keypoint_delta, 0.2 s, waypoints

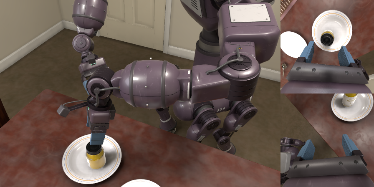R -155 641 751, 37 70 -62, -86 0 -51, 81. L -142 613 510, -21 96 -16, -28 10 96, 70. Camera 767, -1 67 74, 100 1 0

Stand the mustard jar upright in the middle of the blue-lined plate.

R500500500500499500500499500 L524487518469493478473483480
